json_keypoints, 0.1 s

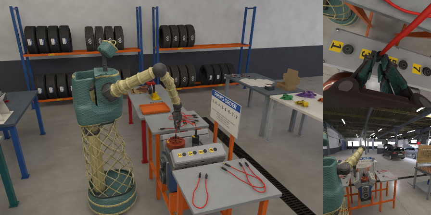R 675 -311 90, 0 -3 -100, 100 0 0, 15. Base. Camera -33 -2282 1128, 25 90 -37, 96 -27 -1
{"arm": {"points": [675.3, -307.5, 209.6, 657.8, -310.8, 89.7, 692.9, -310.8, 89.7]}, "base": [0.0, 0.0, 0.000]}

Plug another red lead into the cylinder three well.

{"arm": {"points": [675.6, -310.6, 204.8, 665.9, -313.8, 84.8, 686.0, -313.9, 84.9]}}
